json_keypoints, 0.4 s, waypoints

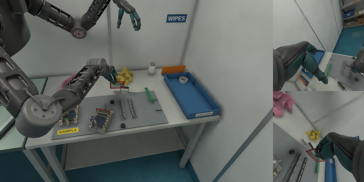R 470 -31 1000, 43 0 -90, 13 99 6, 0, tips 15 41 124, 23 53 125, 6 54 125, -10 41 59. L 567 96 1271, 1 -15 -99, -74 66 -10, 96, tips 15 12 123, 21 -106 124, 4 -106 125, -13 -107 122. Base. Camera 406 -808 1568, 20 75 -63, 98 -21 5
{"right": {"points": [418.7, -30.8, 1108.7, 468.5, -40.7, 999.5, 471.1, -20.9, 1000.7], "thumb": [14.6, 41.4, 124.3], "index": [23.3, 53.0, 125.1], "middle": [5.8, 53.7, 124.8], "ring": [-9.6, 41.1, 58.7]}, "left": {"points": [566.2, 113.8, 1389.6, 523.9, 134.5, 1264.9, 609.9, 57.6, 1276.9], "thumb": [15.0, 12.0, 123.1], "index": [21.1, -105.6, 124.2], "middle": [4.0, -106.2, 125.3], "ring": [-12.6, -106.9, 121.5]}, "base": [0.0, 0.0, 0.000]}

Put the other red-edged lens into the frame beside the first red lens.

{"right": {"points": [351.3, -65.2, 1084.0, 397.1, -84.9, 974.4, 403.8, -66.1, 975.6], "thumb": [15.6, 47.6, 122.2], "index": [22.6, 50.0, 124.0], "middle": [6.5, 51.8, 123.6], "ring": [-10.6, 42.1, 57.7]}, "left": {"points": [566.0, 113.7, 1389.5, 523.7, 134.5, 1264.9, 609.8, 57.6, 1276.8]}, "base": [0.1, 0.0, 0.000]}
